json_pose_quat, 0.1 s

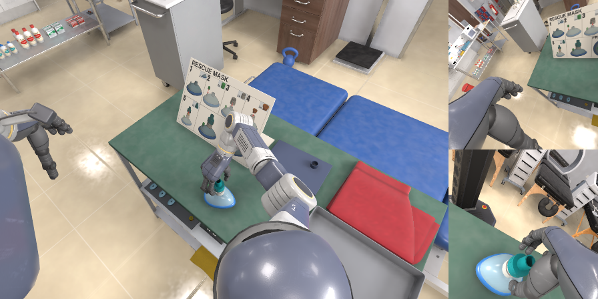R 503 -180 102, 0 -1 -100, -56 83 -1, 55, tips 15 11 124, 24 81 125, 6 81 125, -10 40 66, -21 39 60. L 432 144 470, 0 0 -100, -100 0 0, 96, tips 15 12 123, 21 -106 124, 4 -106 125, -13 -107 122, -28 -104 102. Base. Camera 42 -163 888, 61 -6 -79, -16 -99 -5
{"right": {"position": [0.503, -0.180, 0.102], "rotation": [0.001, -0.292, 0.957, -0.003], "gripper": 0.055, "thumb": [0.015, 0.011, 0.124], "index": [0.024, 0.081, 0.125], "middle": [0.006, 0.081, 0.125], "ring": [-0.010, 0.040, 0.066], "little": [-0.021, 0.039, 0.060]}, "left": {"position": [0.432, 0.144, 0.470], "rotation": [0.000, 0.707, -0.707, -0.001], "gripper": 0.096, "thumb": [0.015, 0.012, 0.123], "index": [0.021, -0.106, 0.124], "middle": [0.004, -0.106, 0.125], "ring": [-0.013, -0.107, 0.122], "little": [-0.028, -0.104, 0.102]}, "base": [0.000, 0.000, 0.000]}

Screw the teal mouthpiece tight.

{"right": {"position": [0.505, -0.180, 0.104], "rotation": [0.001, -0.465, 0.885, -0.002], "thumb": [0.015, 0.012, 0.124], "index": [0.024, 0.082, 0.125]}}
